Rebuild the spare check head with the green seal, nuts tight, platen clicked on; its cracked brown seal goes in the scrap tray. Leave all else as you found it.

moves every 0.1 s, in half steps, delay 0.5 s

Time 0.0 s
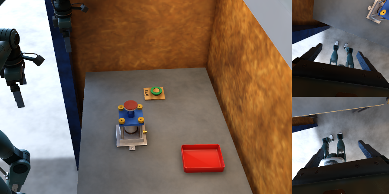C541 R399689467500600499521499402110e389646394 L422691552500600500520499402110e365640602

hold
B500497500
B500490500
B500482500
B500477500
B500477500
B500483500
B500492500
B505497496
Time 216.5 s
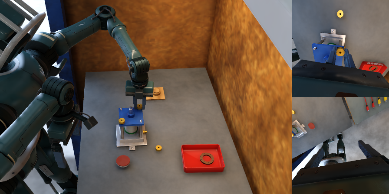C541 R449689408500600499483499402110e412647344 L497744513500600500597500475023e459673576

L500502498500612502500
L500502498500612502500e500496500
L498502499500614502500
L498502500500614502500
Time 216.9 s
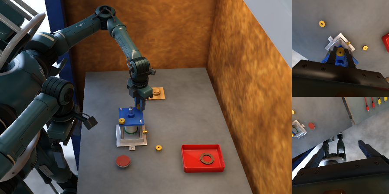C541 R449689408500600499483499402110e412647344 L497744513500600500546500411023e459673576

L498502500500604502500
L500502500500566502500
hold
L500502500500504502500
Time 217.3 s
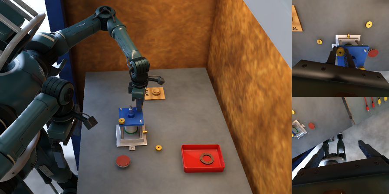C541 R449689408500600499483499402110e412647344 L497744513500600500465500406023e459673576

hold
hold
L500504500500500500511
L500504498500492500500
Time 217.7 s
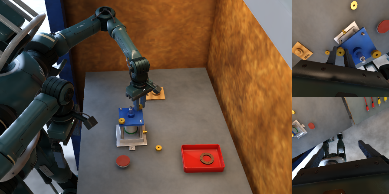C541 R449689408500600499483499402110e412647344 L497744512500600500424500435023e459674576

L501502498500452502500e503494497
L502500500500408502500
L500500500500388500500
L498500500500384500500e498494500
L500500500500384500500
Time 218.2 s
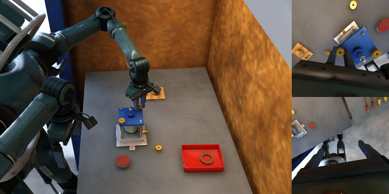C541 R449689408500600499483499402110e412647344 L497745512500600500425500434034e459674576

L500498500502386500500
L500500500502386500500
L500500500500384500500
L500500500500384500500e500496500
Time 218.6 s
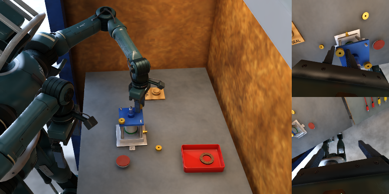C541 R449689408500600499483499402110e412647344 L497745512499600499491499400034e459673576

L500500500500384500500
L500500500500384500500
L500500500502384500500e500496500
L500500500502386500500
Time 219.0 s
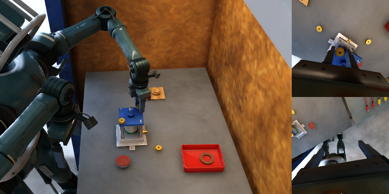C541 R449689408500600499483499402110e412647344 L497745512499600500561500420034e459673576

L500500498500386498500
L500500500500384500500
L500500500500384500500e501494498
L500500500502384500500
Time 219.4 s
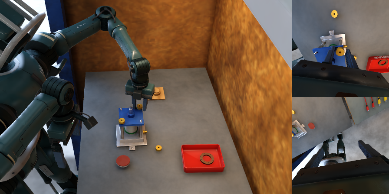C541 R449689408500600499483499402110e412647344 L497745512499600499600501494034e459673576

L500500500502384500500
L500502500500384500500
L500500500500384500500e500498500
L500500500500384500500
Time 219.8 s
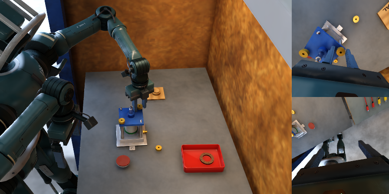C541 R449689408500600499483499402110e412647344 L497745512499600499570501572034e459672576

L500498500502394500500
L500500500502432500500
hold
hold
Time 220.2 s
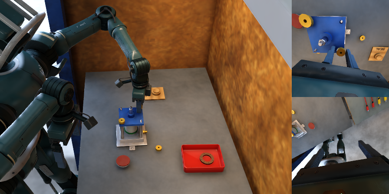C541 R449689408500600499483499402110e413647343 L497745512499600499491501600034e459672576

hold
L500500500500500500466
hold
hold
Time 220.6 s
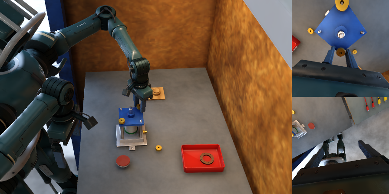C541 R449689408500600499483499402110e413646343 L497745512499600500435500576034e460673576

hold
hold
hold
L501500498498526500500e500492498
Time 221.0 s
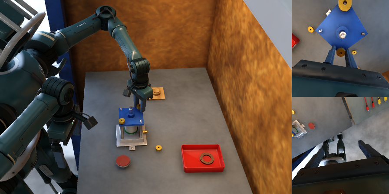C541 R449689408500600499483499402110e413646343 L497745512499600500435500576024e459673576

L501500498498572500500
L501500498498604500500
L501500498498616500500
L501500498498616500500
L503500497498618500500e500496500
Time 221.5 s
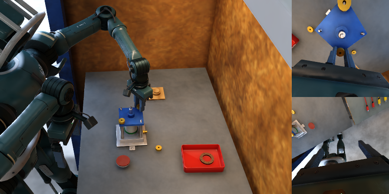C541 R449689408500600499483499402110e413647343 L497745513499600500446500584023e460672576

L503500497498618500500
L503500497498616500500
L501500498498618500500
L501500496499618502500e502502500
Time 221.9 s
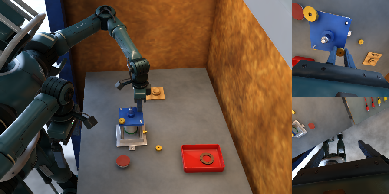C541 R449689408500600499483499402110e412647344 L497745513500600500515500599023e459673576

L501500496499618502500
L501500496499618502500
L501500496499618502500e500498500
L501500496499616502500
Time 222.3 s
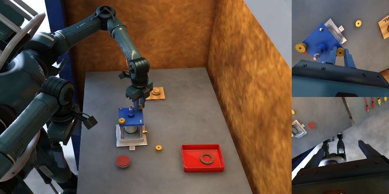C541 R449689408500600499483499402110e412647344 L497745513500600500585500553023e459673576

L501500496499616502500
L501500496499618502500
L499500496499618502500e501496498
L499498496499618502500
